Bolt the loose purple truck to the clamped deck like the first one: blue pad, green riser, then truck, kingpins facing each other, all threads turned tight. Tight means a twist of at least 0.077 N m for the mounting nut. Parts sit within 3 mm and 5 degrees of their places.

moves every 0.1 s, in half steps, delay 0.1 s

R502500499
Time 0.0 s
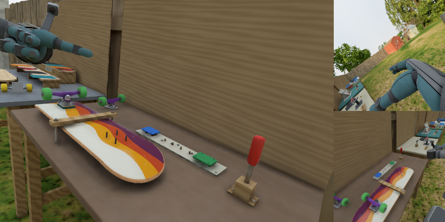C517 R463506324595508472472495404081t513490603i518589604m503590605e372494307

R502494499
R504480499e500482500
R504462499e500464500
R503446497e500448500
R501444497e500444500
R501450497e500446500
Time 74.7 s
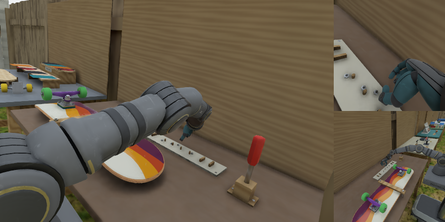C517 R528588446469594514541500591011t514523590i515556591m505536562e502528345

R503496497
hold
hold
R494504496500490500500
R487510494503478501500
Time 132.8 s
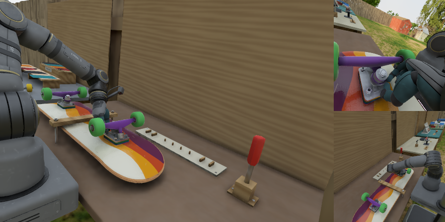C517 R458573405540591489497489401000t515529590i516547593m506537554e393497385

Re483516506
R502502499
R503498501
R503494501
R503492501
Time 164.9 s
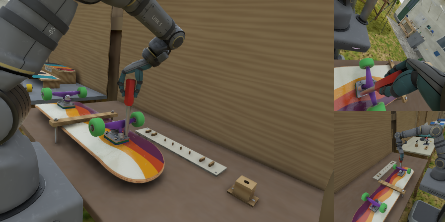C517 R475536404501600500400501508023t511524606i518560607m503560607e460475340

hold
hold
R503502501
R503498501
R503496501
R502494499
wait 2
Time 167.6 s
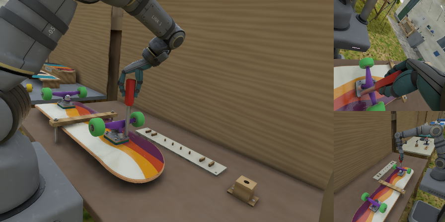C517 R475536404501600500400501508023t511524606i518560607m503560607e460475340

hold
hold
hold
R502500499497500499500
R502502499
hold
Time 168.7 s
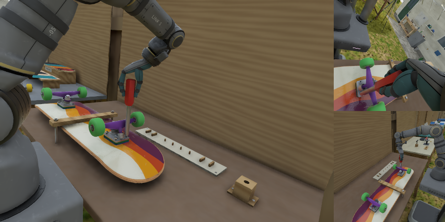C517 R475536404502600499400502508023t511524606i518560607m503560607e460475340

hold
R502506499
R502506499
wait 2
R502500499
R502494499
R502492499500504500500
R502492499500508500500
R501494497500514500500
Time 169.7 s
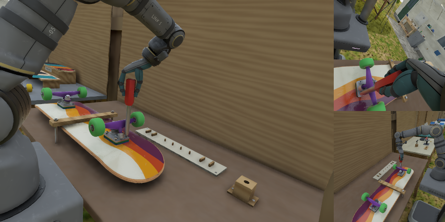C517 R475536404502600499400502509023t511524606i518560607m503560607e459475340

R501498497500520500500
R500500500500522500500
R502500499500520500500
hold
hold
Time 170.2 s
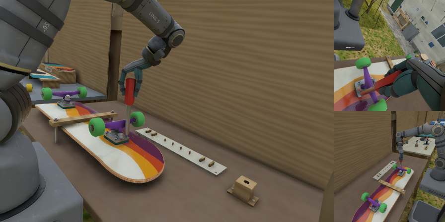C517 R475535404502600499403502523023t511524606i518560607m503560607e457474339

hold
R500500500
R500502500501500502500
hold
R500504500
R502504499
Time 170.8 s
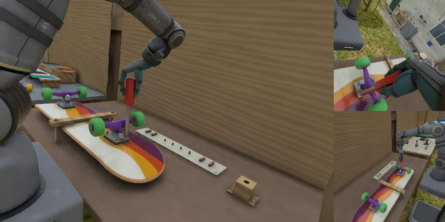C517 R475536404501600499403501524023t511524606i518560607m503560607e457473338

R500506500
R502504499
R502504499
R502504499
R502504499
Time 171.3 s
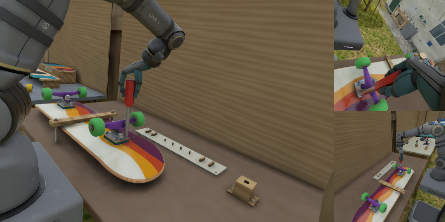C517 R475537404501600499403501524023t511524606i518560607m503560607e457474338

hold
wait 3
R500500500t500503498
Rt499502499e490498508
Re482496515
Rt500506498e477496519
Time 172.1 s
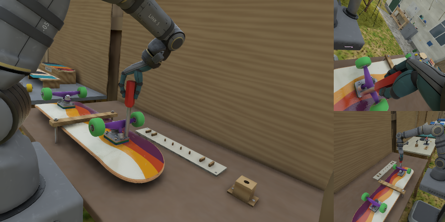C517 R475537404501600499403501524024t511522606i518558607m503559607e457474339

Rt501509498e477496519
Rt501512498e479498518
Re479498518
R502500499t500504500i500498500m500498500
Rt500499500i500499500m500499500
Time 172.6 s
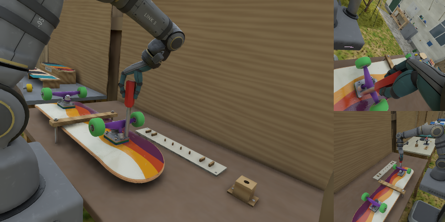C517 R475537404501600499403501524024t511523606i518559607m503560607e452473342

R500502500500498500500t500498500i500500499m500500499
R500502500501496502500t500498499i500501499m500501499
Ri500502500m500502500
R500502500501496502500
R500502500501496502500i500501500m500499500
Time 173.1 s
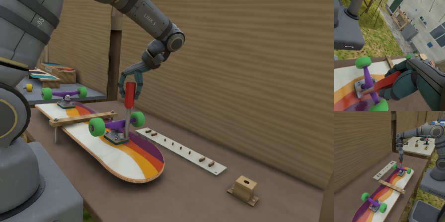C517 R474538404500600499402501522028t510520605i518560607m503561607e452473343

Rt501501500i500498499m501496499
R502502499500518500500t502502500i500496499m501495499
R504502499500566500500
R503502497500610500500t501503500m500497499
R503500497502638499500
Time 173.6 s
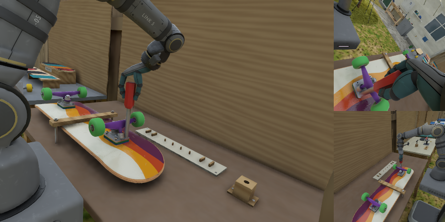C517 R474538404500600499408500540025t512520605i518558606m503557606e451472342

R501498497502648499500t501503499i499498500m500498499
R502498499500650500500t501503499
R500500500500646500500t502504499
R503502501502638499500i500497499
R503504501502630499500
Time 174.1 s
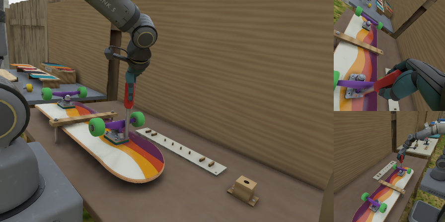C517 R474539404500600499491501600023t512521605i518558606m503556606e433467325

R504508501502624499500
R504510501502622499500t501504499i500497499
R503508501502626499500t502505499i499496499
R501504502500636500500
R501502502500644500500t501505499m500498499e429532588
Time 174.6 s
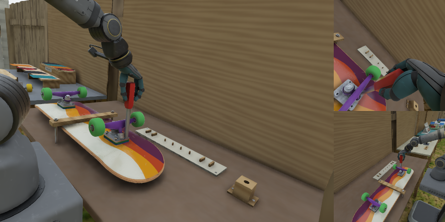C517 R474539404500600500574500567023t512522605i518558605m503556605e416469322

R500498500499650498500t501510498i500493499m500497499
R502494499499652498500t502514496i500490497m500495498
R502492499499652498500t502515496
R501494502500652500500t502514497
R501496502500650500500t502512497i499491498m501497499
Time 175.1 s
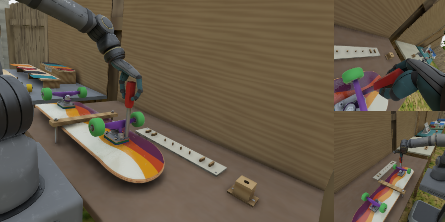C517 R474538404501600500594499465021t512523604i518557605m503554605e404478344

R501498504501622502500
R503498501501576502500t502511497i499492498
Rt501510497i499493498
Rt501507499i500494499m500498500
Rt501506499i500495499m500499500
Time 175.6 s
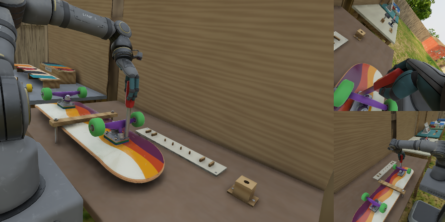C517 R474538404500600500552500414021t512522604i518558605m504555605e407489365

hold
Rt501505499i499496499
Rt500502500i500499500m500499500
Rt500499500i500501500m500501500
R502498499500498500500t500499500i500501500
R502500499500490500500t500498500i500502500m500502500
R502502499500452500500t500498500i500502500m500503500
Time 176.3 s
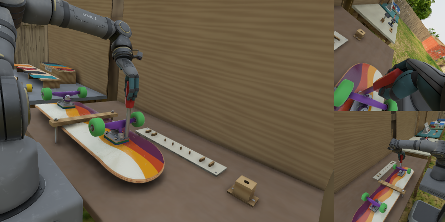C517 R474538404500600500552500415024t512520605i518559606m504556605e407489365

R502504499500408500500t500495500i500505500m500507500e472452419
R499506498500374500500t500494500i500505500m500508500
R501506497500358500500t501495500
R503504497500354500500
R504502499500354500500
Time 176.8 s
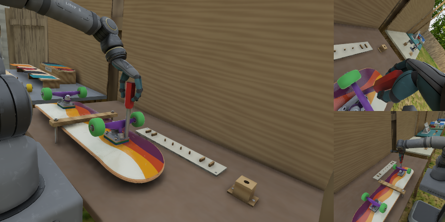C517 R474539404500600500593500462037t512515605i518565606m503564606e403479348

R504500501500356500500
R503500503499358498500
R503498503499366498500
R503496503501374497500
R503494503502382499500
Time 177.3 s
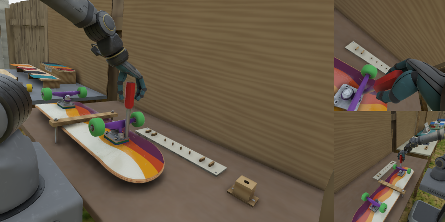C517 R474539404499600500579501562039t513514605i518565606m503565606e415469323

R503494503502384499500
R504494501500378500500
R504496499502370499500
R504498499502362499500
R504500499504358499500
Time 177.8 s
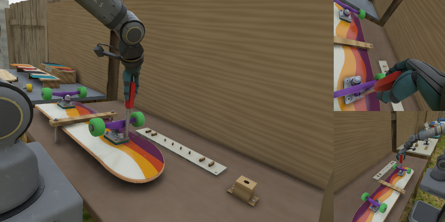C517 R474538404499600499501501600039t513514605i518565606m503565606e431467320

R504500499502354499500
R504500499503354501500
R502500499501354502500
R500500500501354502500
R500500500500354500500
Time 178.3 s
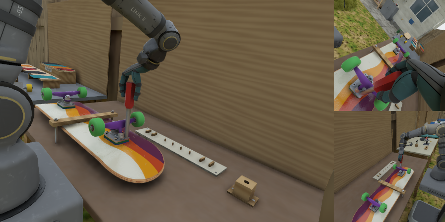C517 R474538404500600500414500550039t513514605i518565606m503565606e446470340

R500500500500362500500
R502500499498402501500
R502500499498448501500
hold
hold
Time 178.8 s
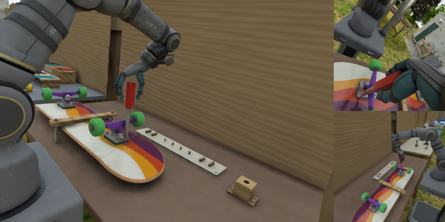C517 R474538404500600500405500468039t513514605i518565606m503565606e453478354

hold
R499500498t500505500i499496500m500497500
R499500498501502502500t500507500i499494500m500494500
Rt500507500i500493500
R501498497500504500500t500506500i500493500m500494500
Rt500502499i500497499m500499499
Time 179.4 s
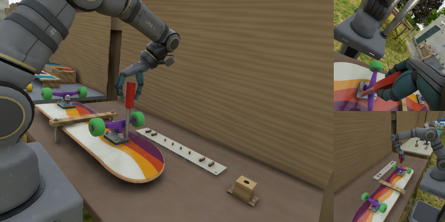C517 R474538404499600500406499467028t513519605i518560606m504560606e453478354

R501498497500510500500t500508498i500494498m500498499
R502500499502550499500t501515496i500491497m500496498
R502500499502596499500t501517495i500489497m500495498
R501498497500630500500
R501498497501644502500t502516495
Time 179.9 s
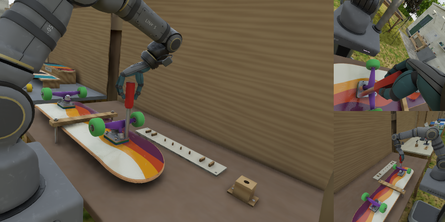C517 R474538404500600500400500491023t512522604i518557605m503558605e451476350

R502498499501646502500m500495499
R502498499500646500500t503515496i499489497
R502498499500646500500
R501496502500646500500
R501498502502642499500
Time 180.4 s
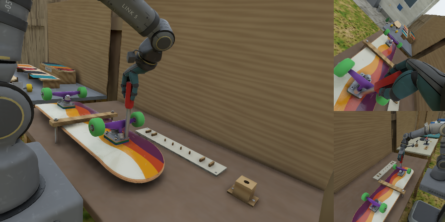C517 R474538404500600500444501583023t512522604i518557605m503558605e439468331

R503498501502636499500
R503498501501626497500
R503500501501618497500
R503500501501612497500e426510513
R504498501502614499500
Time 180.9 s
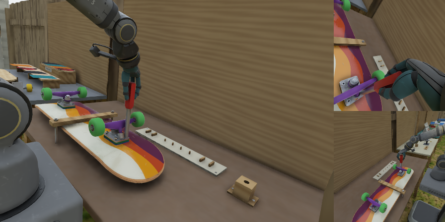C517 R474538404500600499538501593023t513522604i518557605m503558605e425468317

R504496499500622500500
R502496499500632500500
R498502501500638500500e469514587
R496508501501640497500e483518603
R497510503501640497500e479532624
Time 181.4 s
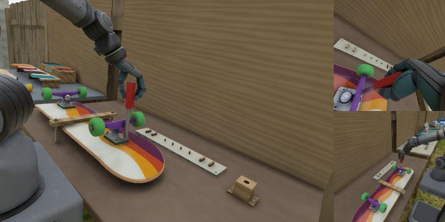C517 R474538404500600499596500528023t513522604i518557605m503558605e412470329

R499512503502642499500
R501506502501644502500
R504498499501642502500
R504496499499606503500
R504498499499560503500
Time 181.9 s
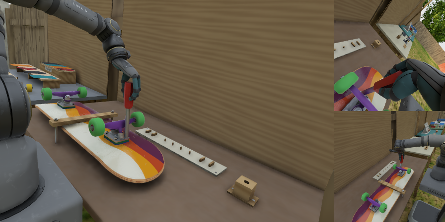C517 R474538404501600500572499431023t513522604i518557605m503558605e408481356

hold
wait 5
R504498499
hold
hold
Rm500494498
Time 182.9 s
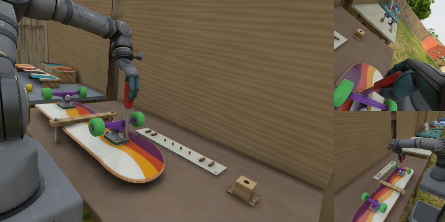C517 R474538404500600499552499414023t513522604i518557605m503558605e410485364

hold
hold
Rt501510498i499494499m500497499
R501498497500498500500t500502500i500499500m500499500
R501498497500488500500t500499500i500501500m500501500
R502500499500472500500t500499500i500501500m500502500e495482474
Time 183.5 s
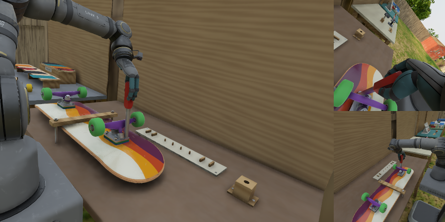C517 R474538404500600499552499414024t513521605i518557605m503558605e410485364

R502504499500434500500t500498500i500502500m500502500
R500508500500394500500t500498500i500502500m500503500
R499506498500368500500t500494500i500506500m500506500
R501504496500358500500m500504500e515438355
R503500497500356500500e520454364
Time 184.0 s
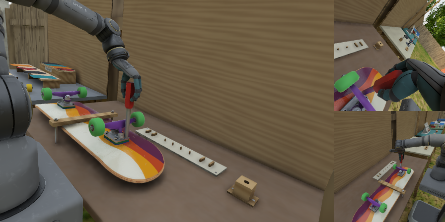C517 R474539404500600500588499452032t513517605i518561606m503562605e409477349

R504496501500356500500
R503494503500358500500
R505496502500362500500
R505498502500370500500
R503498503502378499500
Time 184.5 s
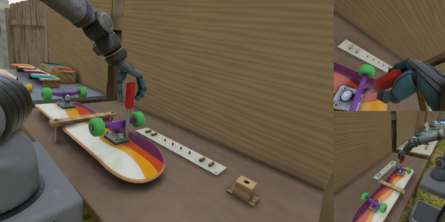C517 R474538404500600499585501553038t513514605i518565606m503564605e415469324

R503496503502382499500
R503494501502382499500
R504496501501374497500
R504498499502366499500
R504500499502358499500
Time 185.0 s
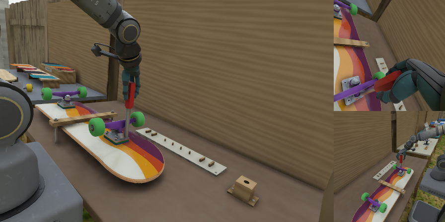C517 R474538404500600499513501599038t513514605i518565606m503564605e430467318

R504500499502352499500
R504500499503348501500
R504500499503348501500
R502500499501348502500
R500500500501354502500
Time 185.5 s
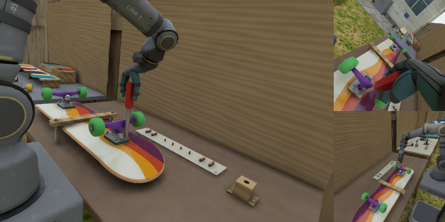C517 R474538404501600500419500558038t513514605i518565606m503564605e444470339

R499500498499390503500
R499500498499438503500
hold
hold
hold
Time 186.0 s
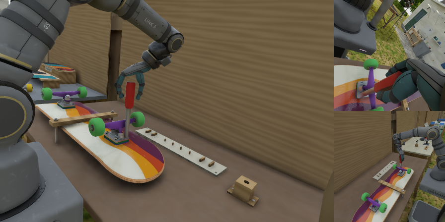C517 R474538404499600500400499491038t513514605i518565606m503564605e451476351

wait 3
R500500500
hold
hold
R502500499502494499500t500506500i500495500m500495500
R503500501502490499500i500494500
R503500501499486498500t500506500i500494500m500495500
R503500501499484498500t500505500i500494500m500495500
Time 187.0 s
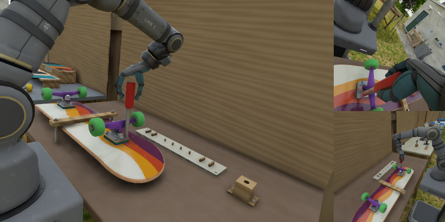C517 R474538404500600501401500488031t513518605i518561606m503561605e451476352

R503500501499484498500t500502500i500498500m500499500
R502500499500492500500t500508498i499495498m501498499
R502500499500536500500t501514496i499492497m501496498
R502500499500588500500t501516495i499490497m500495498
R501500497502626499500i500490497m500494498
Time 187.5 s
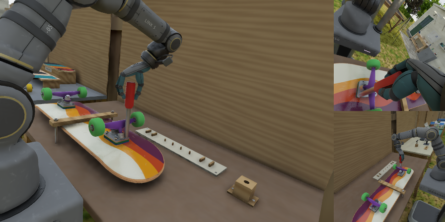C517 R474538404500600500401500484024t513521604i518557605m504558605e451477352

R501498497500642500500t501515496
R502498499500646500500
R503498501500646500500i499490498
R503498501500646500500
R501498502502644499500
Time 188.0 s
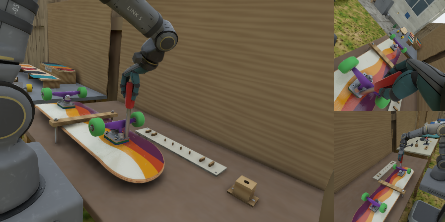C517 R474538404501600499433501574023t513522604i518556605m503558605e441468334

R503498501502638499500
R503498501502630499500
R504498501502620499500
R504500501502612499500
R504498501502610499500
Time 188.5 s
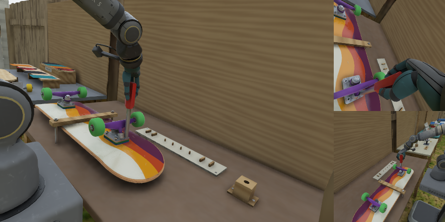C517 R474538404500600498526501597023t512522604i517556605m503558605e428467317

R504498501502612499500
R505496502500620500500e452508551
R503494503500626500500
R503494503499620498500
R503498501501610497500
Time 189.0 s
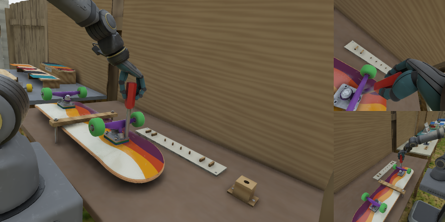C517 R475538404499600499589502545023t512522604i517556605m503558605e418469324

R504498499501600497500
R501500497504600499500e680504541
R499502498504604499500
R499506498502612499500
R498504501497626499500
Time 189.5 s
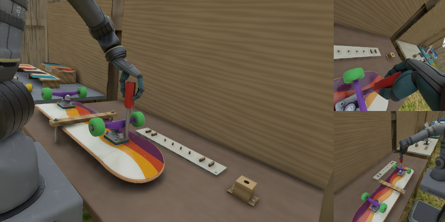C517 R475538404499600501595501469023t512522604i517556605m503558605e443469334

R498500501496620499500e559548583
R498500501496582499500
hold
hold
R501498497
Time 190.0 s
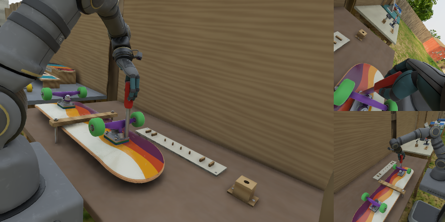C517 R474538405500600500553500415023t512522604i517556605m503558605e457477348

hold
Rt502513497i500492498m500495499
Rt501506499i500496499m500498500
Rt500499500i500501500m500501500e492496501
hold
R502500499500496500500t500499500i500502500m500502500
R501502497500462500500t500498500i500502500m500502500
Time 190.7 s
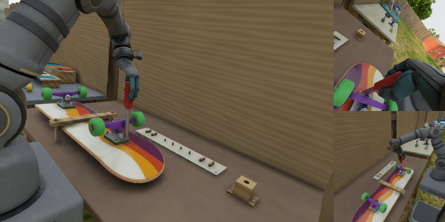C517 R474538404500600500552500415026t512520604i518558605m503559605e456477348

R501502497500418500500t500495500i500505500m500504500
R503498497500380500500t500494500i500506500m500505500
R506494498500364500500
R506492500500358500500t500498500
R503490501498358501500e327486416
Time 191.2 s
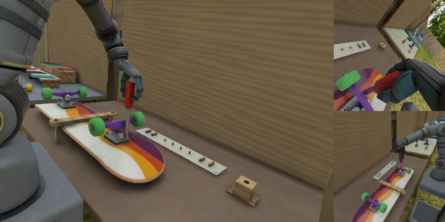C517 R475538404499600500590501457037t512514604i518564605m503565605e445470338

R501494502500360500500e360502426
R501498504502362499500
R503500503504370499500
R504502501504378499500
R503500501504386499500
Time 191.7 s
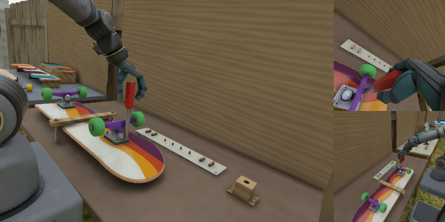C517 R474538404499600498584502554039t512514604i518565605m503565605e420468322

R503500501502392499500
R503498503502390499500
R503498501500386500500
R504498501502378499500
R504500499502368499500
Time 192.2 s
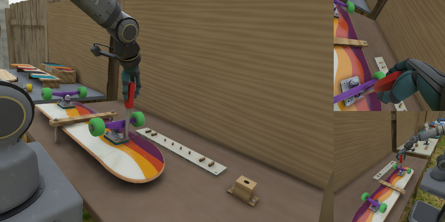C517 R474538404500600499517501599039t512514604i518565605m503565605e430467317

R504500499502362499500
R504500499502358499500
R504500499503356501500
R502500499501356502500
R500502500501356502500
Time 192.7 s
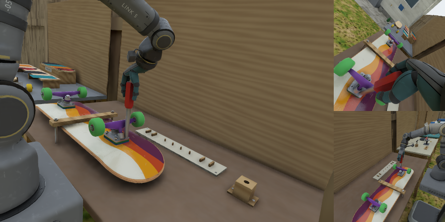C517 R474538404501600500427501568039t512514604i518565605m503565605e442469337

R500502500501360502500
R499500498501396502500
R501500497498442501500
R501498497
R501498497500496500500
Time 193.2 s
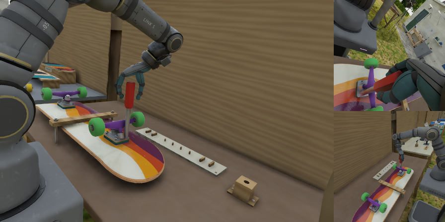C517 R474538404500600501401500487039t512514604i518565605m503565605e450476353

hold
hold
R502500499t500505500i500495500m500495500
Rt500506500
R502500499500502500500i500494500m500495500
